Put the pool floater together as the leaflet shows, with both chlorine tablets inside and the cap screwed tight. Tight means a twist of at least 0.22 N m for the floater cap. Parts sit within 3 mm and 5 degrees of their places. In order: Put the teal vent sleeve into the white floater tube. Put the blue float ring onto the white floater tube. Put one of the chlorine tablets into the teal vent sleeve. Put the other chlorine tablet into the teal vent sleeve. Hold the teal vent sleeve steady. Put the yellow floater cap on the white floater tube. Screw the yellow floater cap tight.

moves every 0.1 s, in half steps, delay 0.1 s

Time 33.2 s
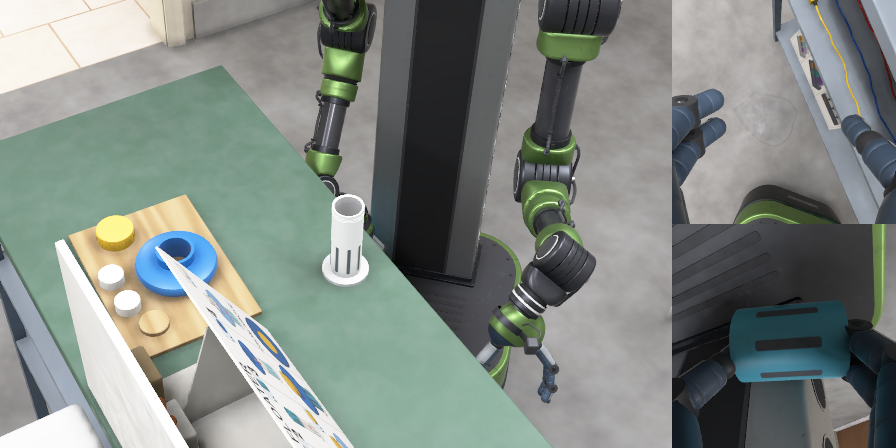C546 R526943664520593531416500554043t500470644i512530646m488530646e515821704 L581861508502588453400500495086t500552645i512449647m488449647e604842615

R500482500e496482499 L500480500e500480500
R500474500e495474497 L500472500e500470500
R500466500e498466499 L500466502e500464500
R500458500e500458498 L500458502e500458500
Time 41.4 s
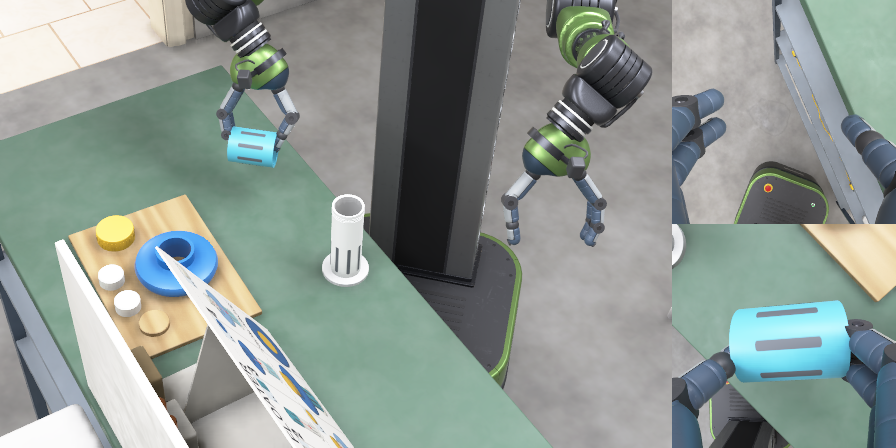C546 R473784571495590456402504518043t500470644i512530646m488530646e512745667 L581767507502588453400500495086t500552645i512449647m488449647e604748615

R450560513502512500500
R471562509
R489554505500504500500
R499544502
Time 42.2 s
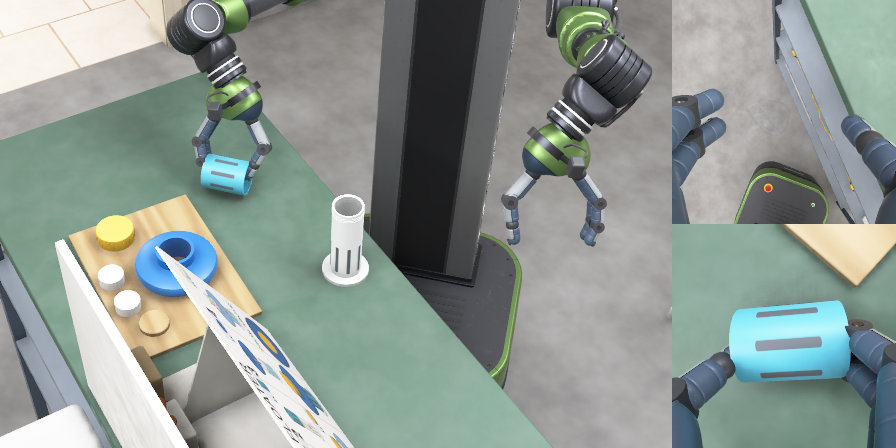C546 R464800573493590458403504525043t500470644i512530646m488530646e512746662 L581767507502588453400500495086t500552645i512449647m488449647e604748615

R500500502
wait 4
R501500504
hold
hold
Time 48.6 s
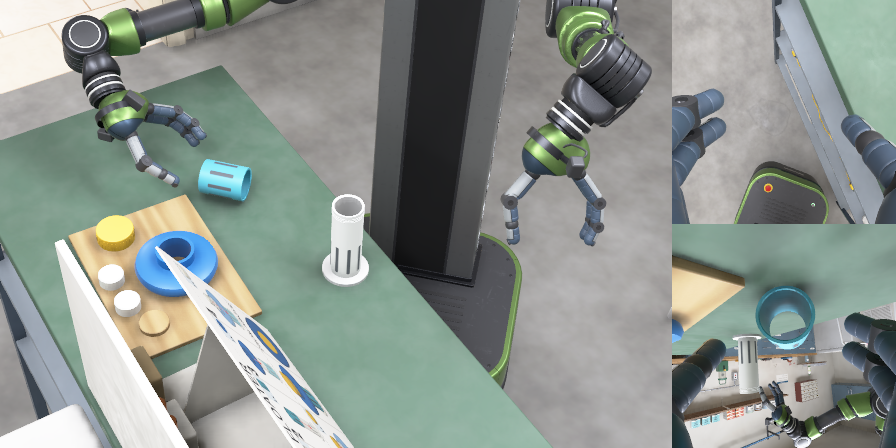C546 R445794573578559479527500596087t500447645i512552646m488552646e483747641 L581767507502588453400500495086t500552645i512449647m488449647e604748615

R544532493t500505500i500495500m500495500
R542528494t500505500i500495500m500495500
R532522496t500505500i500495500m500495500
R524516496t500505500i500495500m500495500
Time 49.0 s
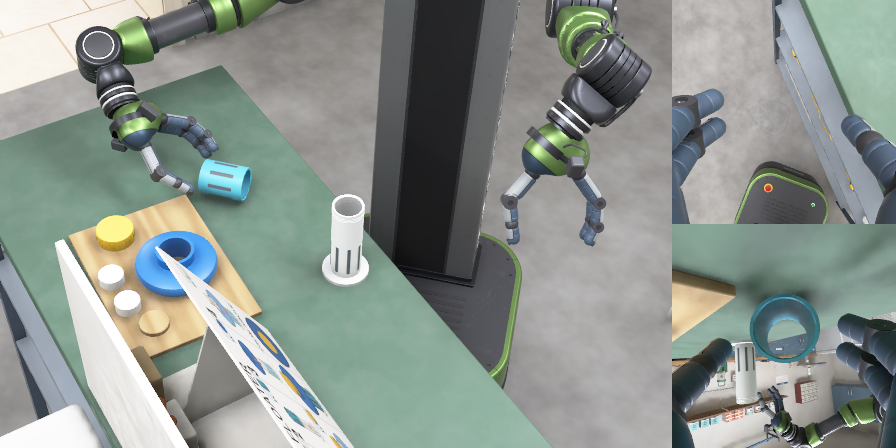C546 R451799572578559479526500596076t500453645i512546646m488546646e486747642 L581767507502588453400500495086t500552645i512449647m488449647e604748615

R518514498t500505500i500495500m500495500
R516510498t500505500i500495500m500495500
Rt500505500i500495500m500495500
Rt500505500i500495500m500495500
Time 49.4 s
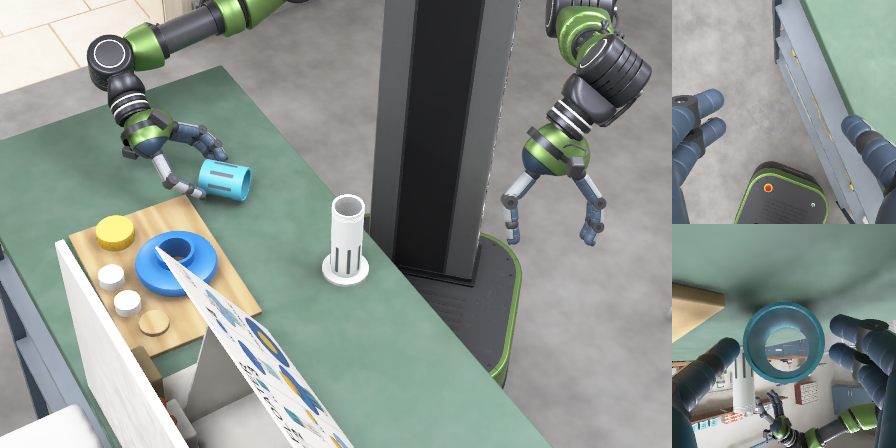C546 R455802571578559479526500596065t500459645i512541646m488541646e488747643 L581767507502588453400500495086t500552645i512449647m488449647e604748615

Rt500505500i500495500m500495500
Rt500505500i500495500m500495500
Rt500505500i500495500m500495500
Rt500505500i500495500m500495500
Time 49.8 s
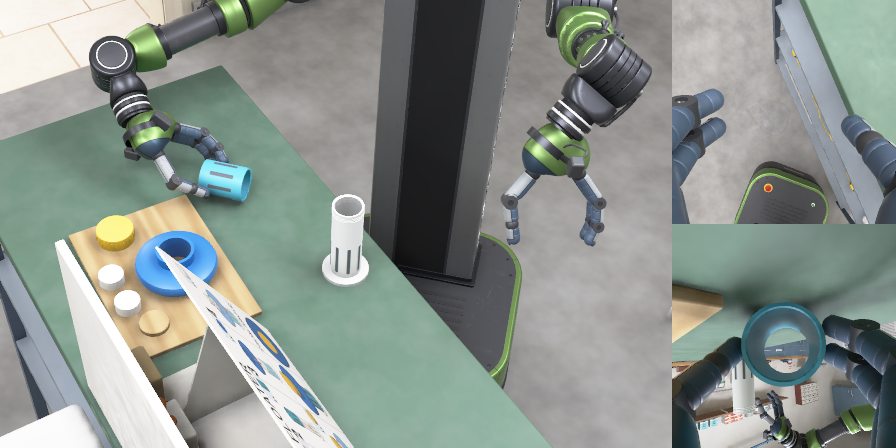C546 R456802571578559479527500596054t500464646i512535646m488535646e489747643 L581767507502588453400500495086t500552645i512449647m488449647e604748615

Rt500501500i500499500m500499500
Rt500506499i500496500m500496500
Rt500511498i500492499m500493499
Rt500514496i500490498m500490498
Rt500513497i500490498m500490498
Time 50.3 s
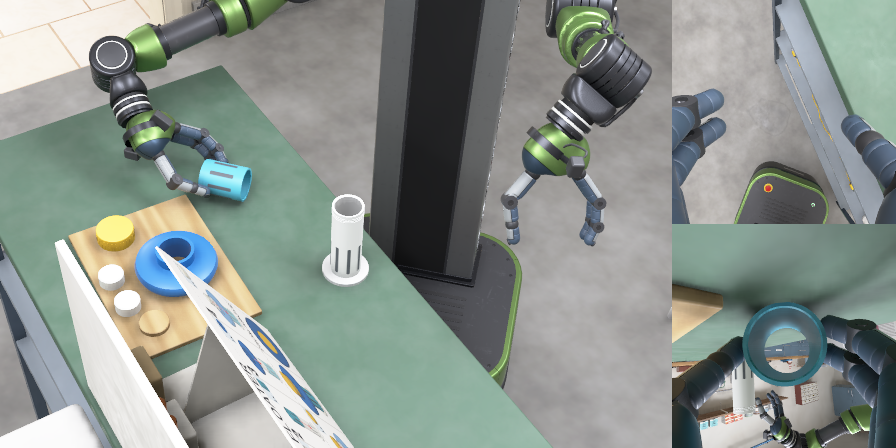C546 R456802571578559479527500596049t500467645i512534647m488533647e489747643 L581767507502588453400500495086t500552645i512449647m488449647e604748615

R502494501t500513497i500488498m500488498
R502464500499498502500
R507432496496496507500
R519408487491486521500
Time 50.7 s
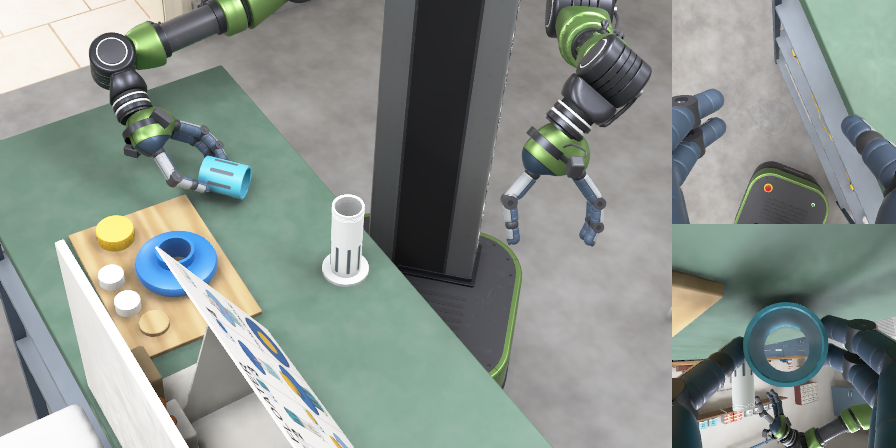C546 R456799571577560479526500597049t500468645i512533647m488533647e489748643 L581767507502588453400500495086t500552645i512449647m488449647e604748615

R536402479485474537500
R546404470479466549500
R550412469478464553500
R550416469478464553500
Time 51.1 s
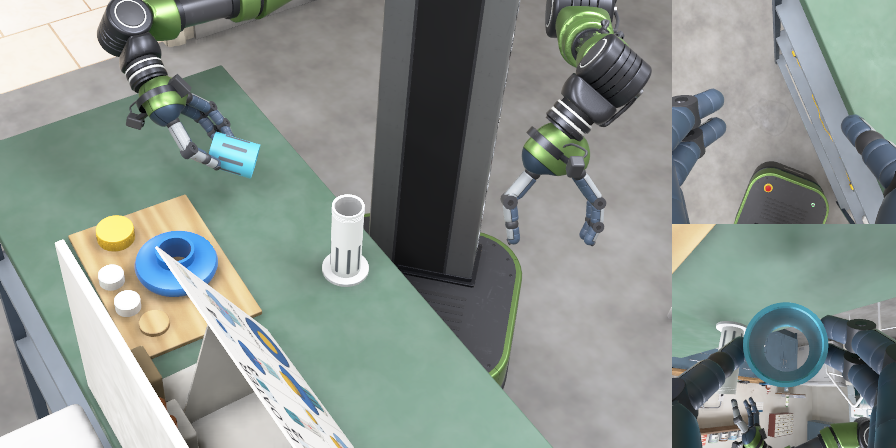C546 R461783567564575484509514599048t500468645i512533647m488533647e494748646 L581767507502588453400500495086t500552645i512449647m488449647e604748615

R550420469478464551500
R551422466478464551500
R553426466478464551500
R557432465478464553500
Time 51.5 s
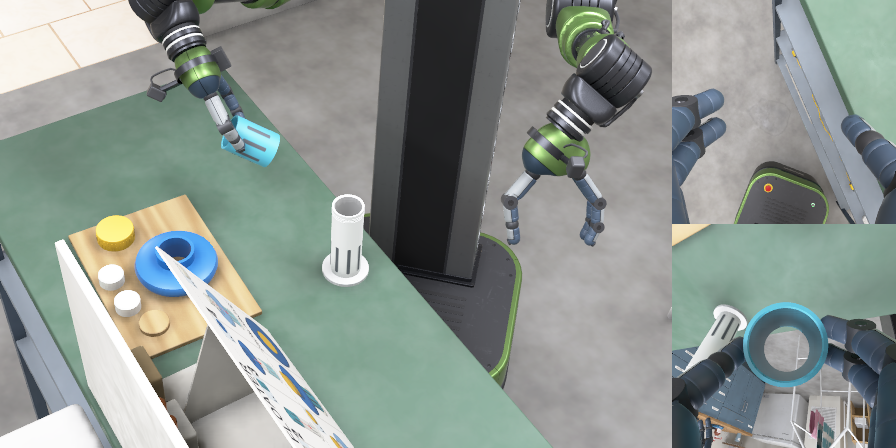C546 R469769560540590485480525595048t500468645i512533647m488533647e498748648 L581767507502588453400500495086t500552645i512449647m488449647e604748615

R563438462476464553500
R567444456476464553500
R573452453478464551500
R579464447478464551500
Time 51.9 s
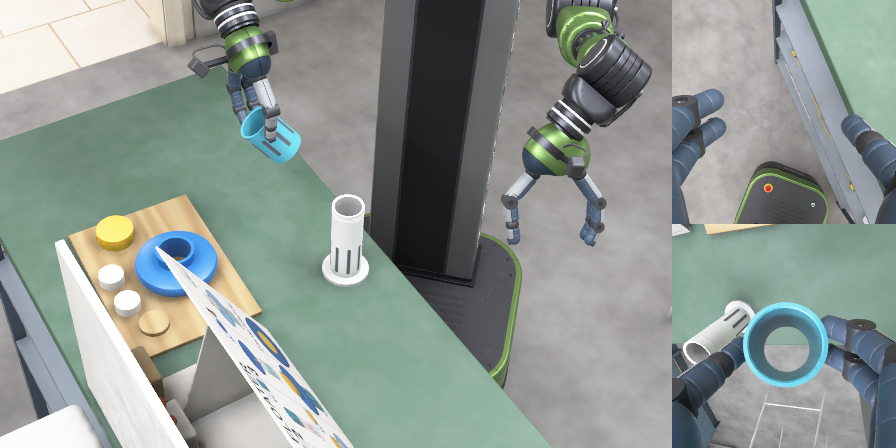C546 R480758553512597478451525584048t500468645i512533647m488533647e498748649 L581767507502588453400500495086t500552645i512449647m488449647e604748615

R588476441478464551500
R597488434476464553500
R602498431476464553500
R603506433478464551500
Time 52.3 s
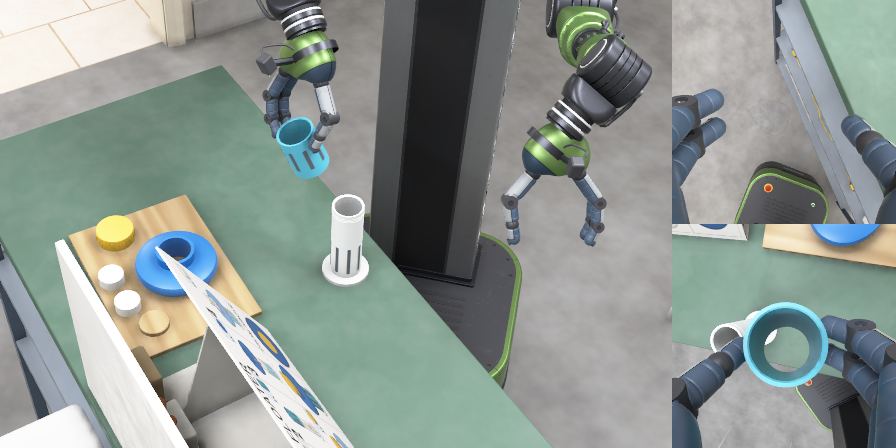C546 R495755541486593465428515567048t500468645i512533647m488533647e498748647 L581767507502588453400500495086t500552645i512449647m488449647e604748615

R597508436480468544500
R576506450484476535500
R549504467489484523500
R523502484
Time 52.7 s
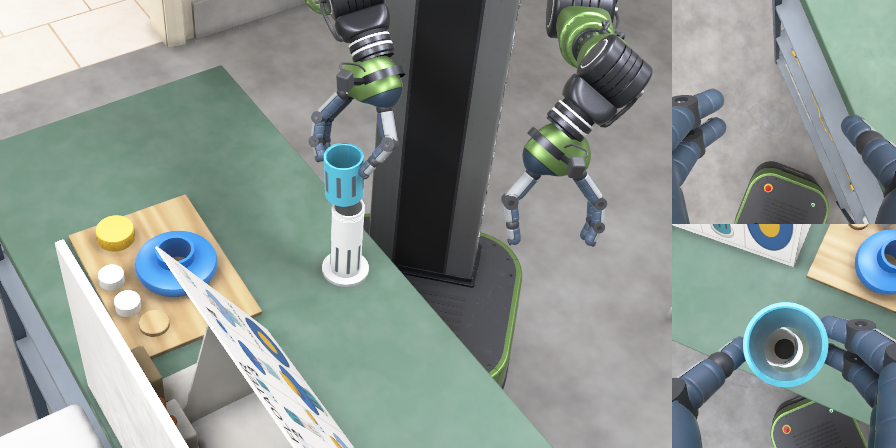C546 R511756530470582452415500552048t500468645i512533647m488533647e499748643 L581767507502588453400500495086t500552645i512449647m488449647e604748615

hold
R500500502498498500500
hold
hold
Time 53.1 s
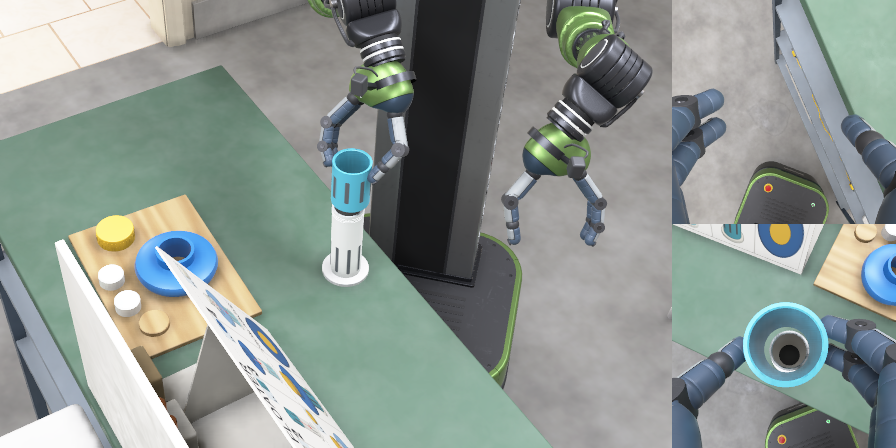C546 R512756528469580449413498550048t500468645i512533647m488533647e499748642 L581767507502588453400500495086t500552645i512449647m488449647e604748615

R496512501503500497500
R494524501505500497500
R494534501
R497540503
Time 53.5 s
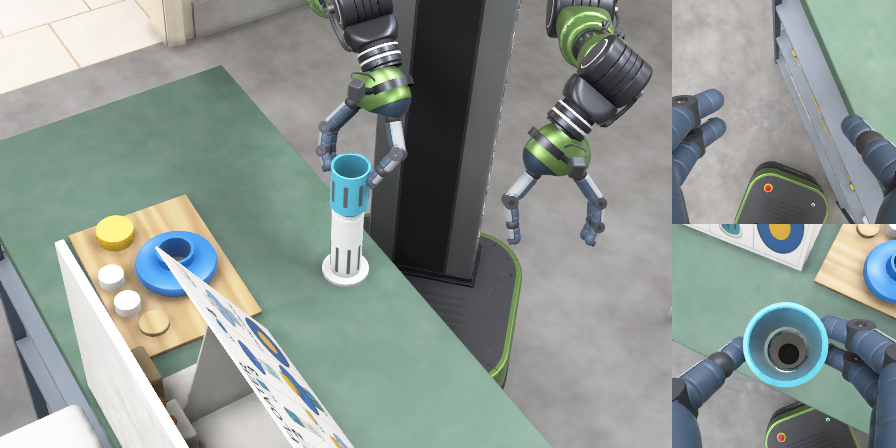C546 R512759528470582451413498550048t500468645i512533647m488533647e499748642 L581767507502588453400500495086t500552645i512449647m488449647e604748615

R499556504
R501576504
R500590502
R500598502
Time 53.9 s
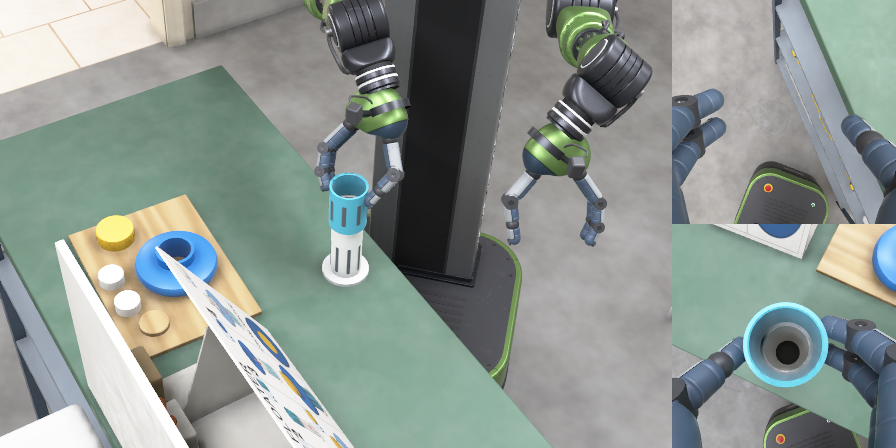C546 R512770528470582451413498550048t500468645i512533647m488533647e498748645 L581767507502588453400500495086t500552645i512449647m488449647e604748615

R500598502
R499596504
R499576504
R499552502
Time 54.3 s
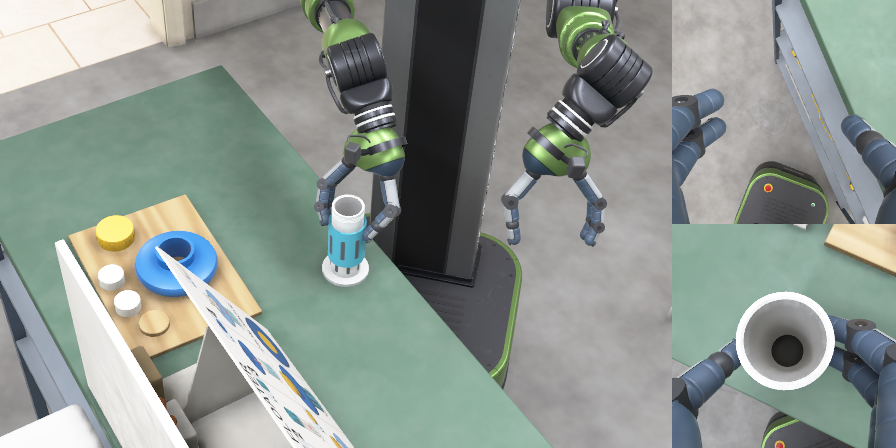C546 R512787528470582451413498550048t500468645i512533647m488533647e498748649 L581767507502588453400500495086t500552645i512449647m488449647e604748615

R500526502
hold
hold
hold
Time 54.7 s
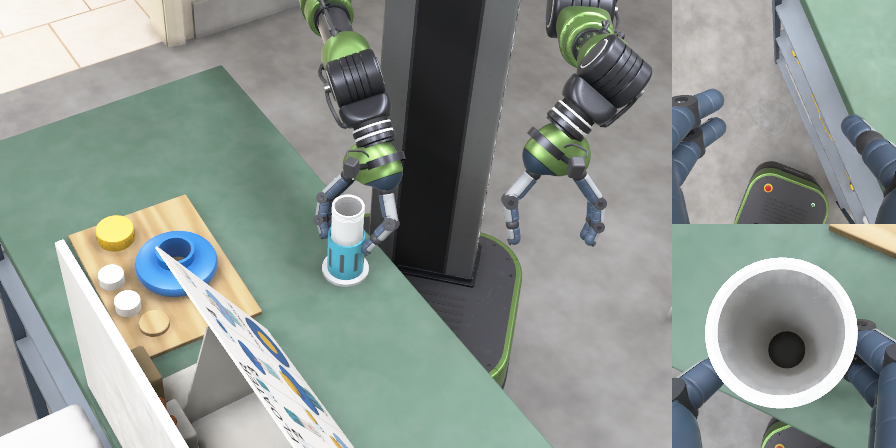C546 R512792528470582451413498550048t500468645i512533647m488533647e498748649 L581767507502588453400500495086t500552645i512449647m488449647e604748615

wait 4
R499498502
hold
hold
Rt500506499i500494499m500494499
R500500502t500499500i500499500m500499500
Rt500499500i500502500m500502500
R500496502t500498500i500503500m500503500
R500466502t500497500i500504500m500504500
R500430502t500492500i500508500m500508500
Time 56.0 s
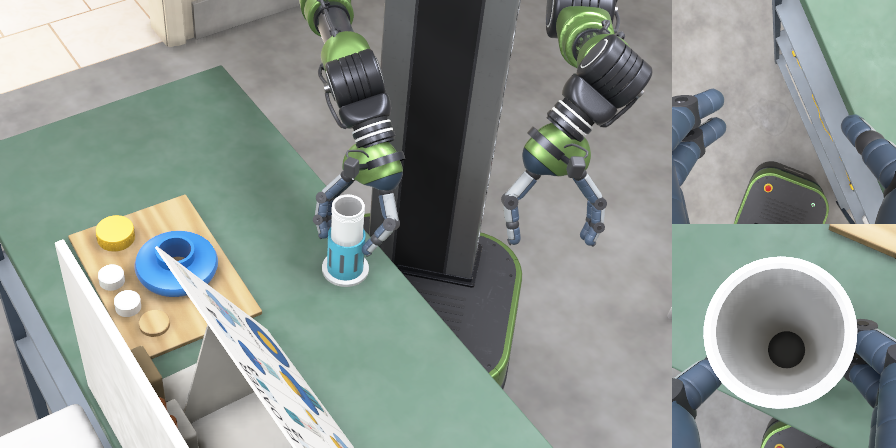C546 R512792528470582451413498550053t500465645i512535647m488535647e498748649 L581767507502588453400500495086t500552645i512449647m488449647e604748615

R500390502t500484500i500515500m500515500
R492372502502500500500t500485500i500514500m500514500
R459386500505500497500
R418418500513500493500
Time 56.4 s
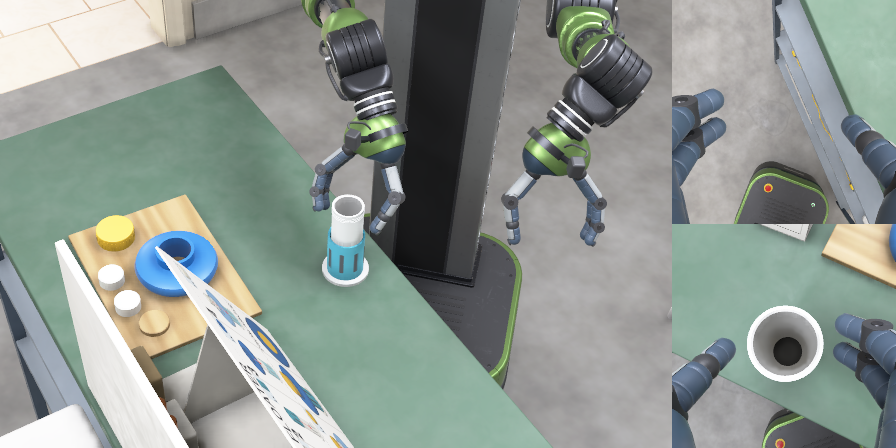C546 R512776528470582451413498549078t500452645i512548647m488547647e498748648 L581767507502588453400500495086t500552645i512449647m488449647e604748615

R382464499518498489500
R359498498520498489500
R351518498521498486500
R349526499521498486500
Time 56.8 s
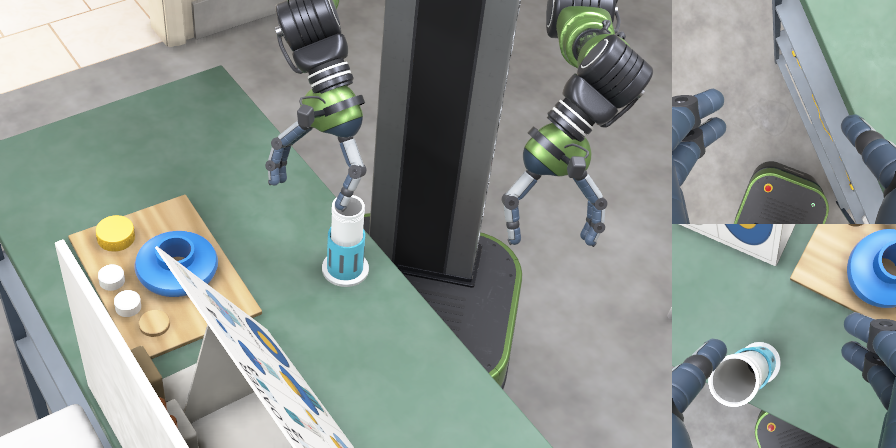C546 R494767528476588458412499548086t500448645i512551647m488551647e497748641 L581767507502588453400500495086t500552645i512449647m488449647e605748615

R349526499521498486500
R351528498520498489500
R362534500515498492500
R380540499511498495500
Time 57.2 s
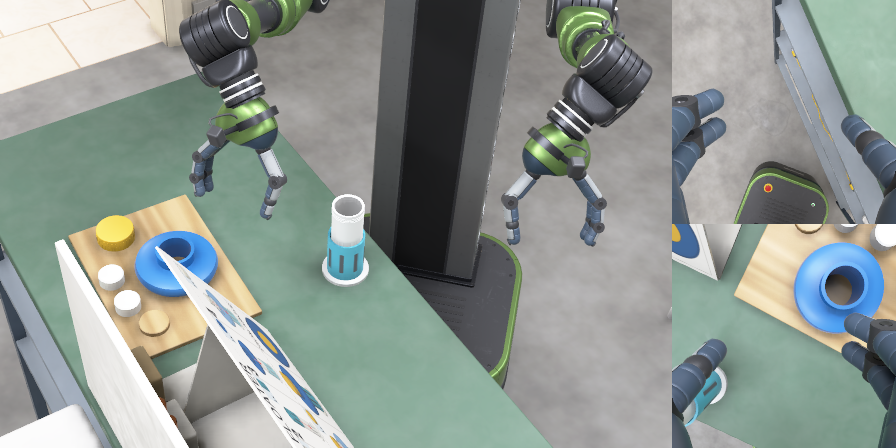C546 R467772528484594470412500547086t500448645i512551647m488551647e490746629 L581767507502588453400500495086t500552645i512449647m488449647e604748615

R414536501506500499500
R445526502
R476514504
R492504502
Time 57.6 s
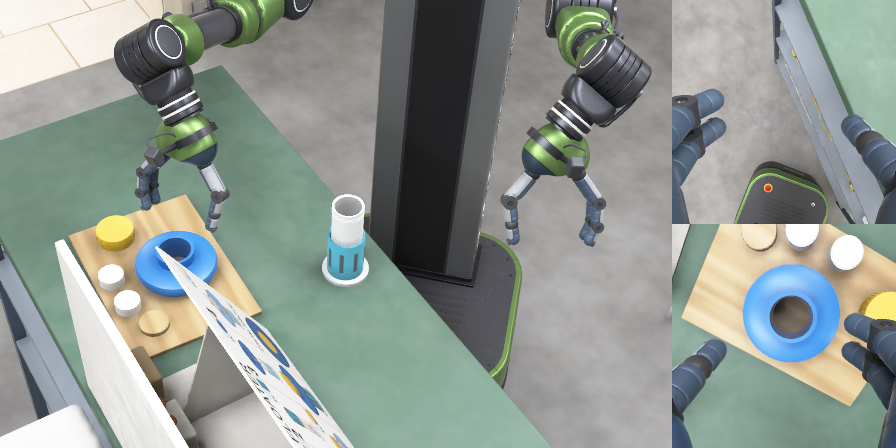C546 R449779527487596474411500546086t500448645i512551647m488551647e483744623 L580767507502588453400500495086t500552645i512449647m488449647e605748615

hold
hold
hold
R499518496513500493500t500505500i500496500m500496500
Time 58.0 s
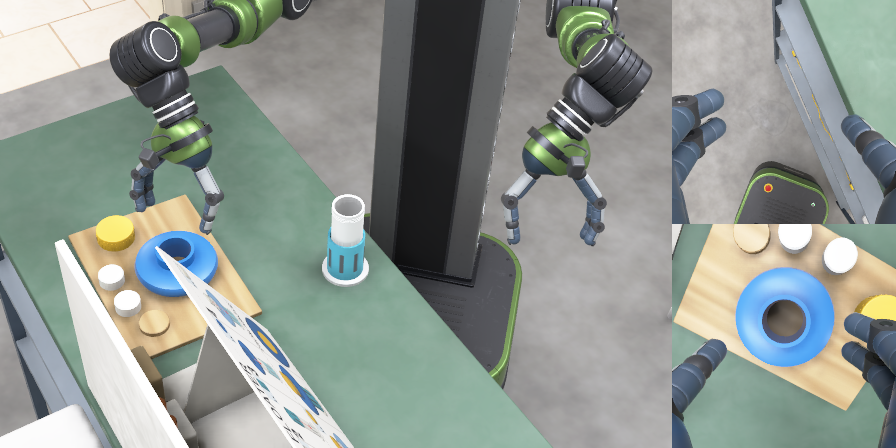C546 R448780527486596474411500546086t500448645i512551647m488551647e483744623 L581767507502588453400500495086t500552645i512449647m488449647e605748615

R496536491524500488500t500506500
R494552483535500483500i500496500m500495500
R494556483536500481500t500506500i500495500m500495500
R497552486529500484500t500506500m500495500
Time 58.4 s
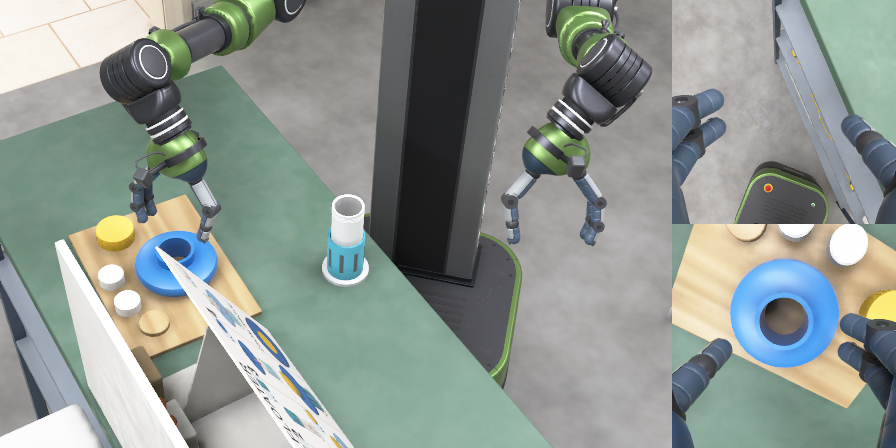C546 R448785526492599486411500546078t500453645i512548647m488548647e479741616 L581767507502588453400500495086t500552645i512449647m488449647e604748615

R499542494518500489500t500506500i500495500m500495500
R500534500t500505500i500495500m500495500
R501526504502500500500t500505500i500495500m500495500
R501516504t500505500i500495500m500495500
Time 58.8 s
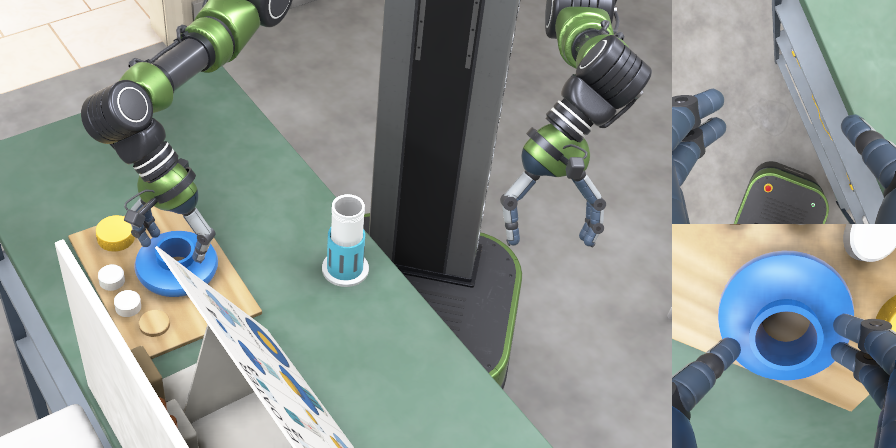C546 R447794524500600500411500546066t500459645i512543647m488542647e475736608 L580767507502588453400500495086t500552645i512449647m488449647e604748615

Rt500505500i500495500m500495500
Rt500505500i500495500m500495500
Rt500505500i500495500m500495500
Rt500505500i500495500m500495500
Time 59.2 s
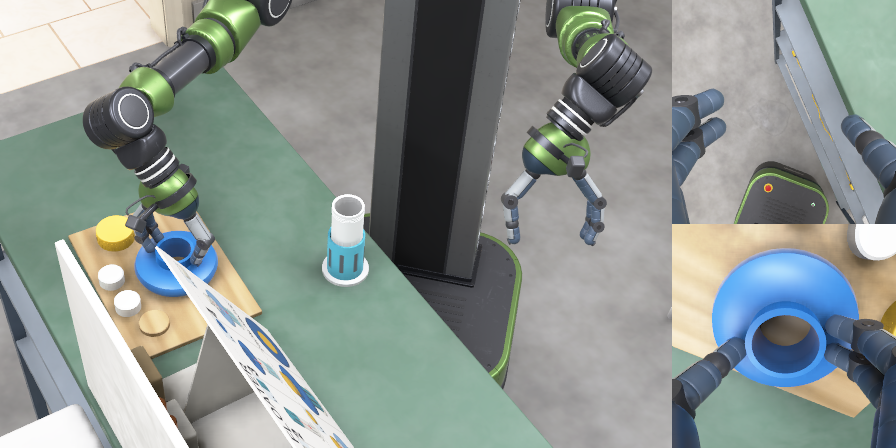C546 R447796525500600500411500546055t500465645i512538647m488537647e475736608 L581767507502588453400500495086t500552645i512449647m488449647e605748615

Rt500499500i500495500m500499500
Rt500503499i500498499m500497499
Rt500509498i500494499m500494499
Rt500515497i500491498m500490498
hold
Ri500489498m500489498
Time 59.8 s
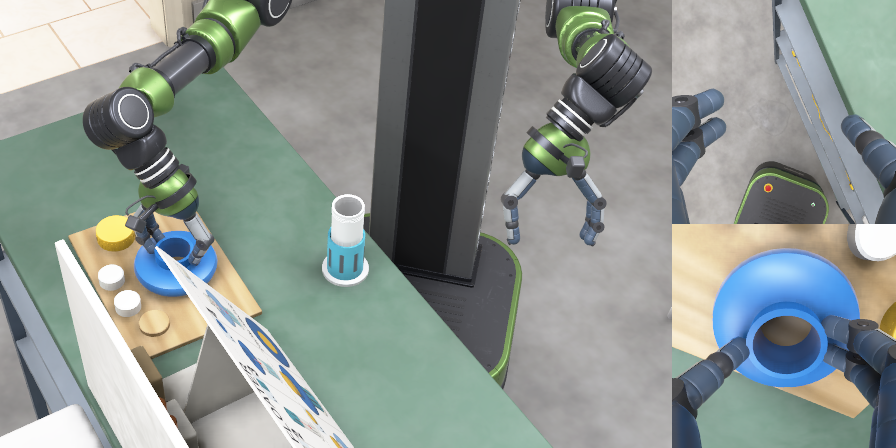C546 R447796524500600500411500546050t500467645i512535647m488535647e475736608 L581767507502588453400500495086t500552645i512449647m488449647e605748615

R502494501
R500468502
R500434502498500500500
R500396502491498504500
R503374505480494509500
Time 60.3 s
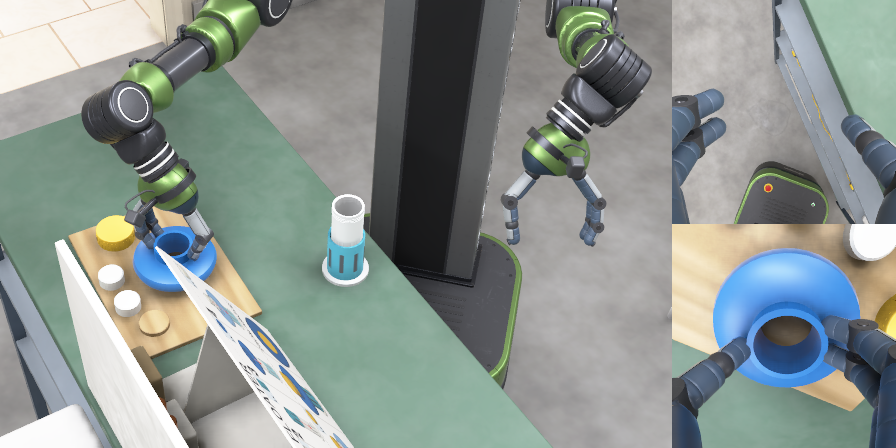C546 R447791524500600499411500546050t500468645i512535646m488535646e475736608 L581767507502588453400500495086t500552645i512449647m488449647e605748615

R508368508465490517500
R519376510455486519500
R554398509461484518500
R591420510476482512500
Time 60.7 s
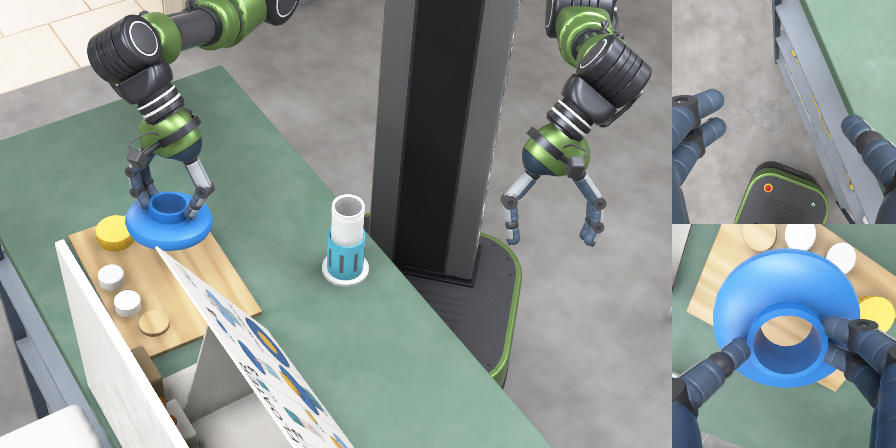C546 R448769525492598481409500542050t500468645i512535646m488535646e478740614 L581767507502588453400500495086t500552645i512449647m488449647e604748615

R624450508495484505500
R638474507510486498500
R642492506519488493500
R642502506525488492500
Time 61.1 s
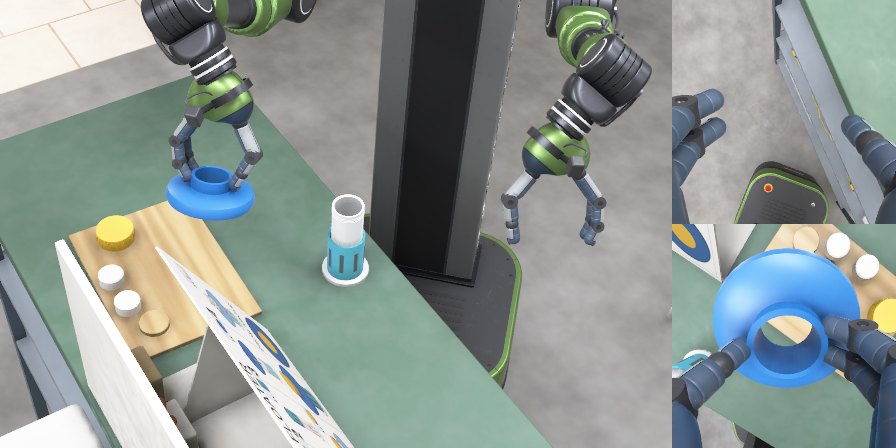C546 R467759526489595472405499533050t500468645i512535646m488535646e486743619 L581767507502588453400500495086t500552645i512449647m488449647e604748615

R642506508527488491500
R640508508527488491500
R634508508525490492500
R619506505523492492500
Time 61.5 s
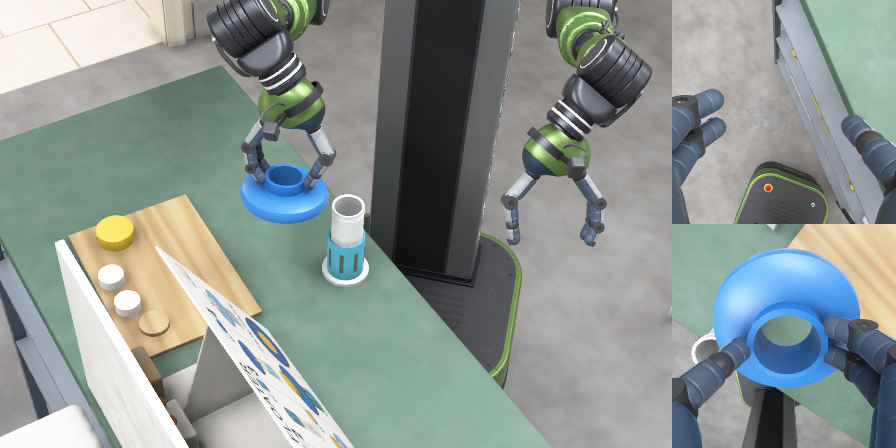C546 R492760527495599487403499525050t500468645i512535646m488535646e492742615 L581767507502588453400500495086t500552645i512449647m488449647e604748615

R590504504519494493500
R559504506513496495500
R530502503
R511500503501498498500
